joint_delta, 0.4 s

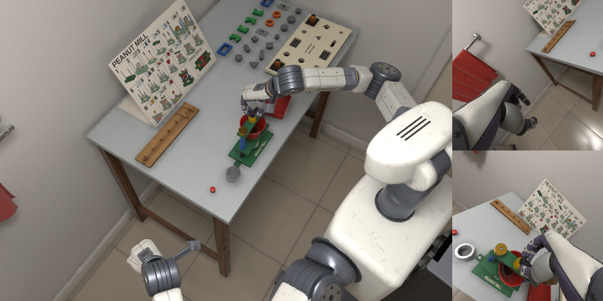R joints 65 43 -59 113 52 -81 44, 563 -141 203, 0 0 -100, 96 28 0, 14, tips 15 31 124, 24 60 125, 6 60 125, -10 41 58, -21 41 52. L joints -42 74 45 129 68 -65 23, 421 402 187, 0 0 -100, -99 11 0, 16, tips 15 -25 125, 15 -69 126, 6 -43 74, -10 -40 66, -21 -39 59. Torso joints 741. Base. Camera 45 480 1268, 38 -36 -85, -71 -70 -2

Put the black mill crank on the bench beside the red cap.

R552479524500540439507487t501509497i499495498m500496499r499501499l500500500 L500500500499500500499499t500500500i500500500m500500500r500499499l500500500 B500500500
